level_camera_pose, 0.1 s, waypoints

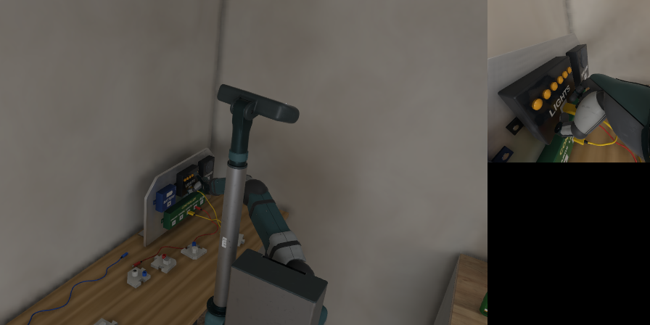R -135 1015 1833, -73 61 30, 38 0 93, 18, tips 18 24 107, 17 72 108, 6 44 69. Base. Camera 2020, 5 42 91, 99 -11 0
R466754708427561530538500593018t500500500i500500500m500500500 B500500500

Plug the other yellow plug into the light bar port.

R470752706427561530538500593021t499498500i500499500m500501510
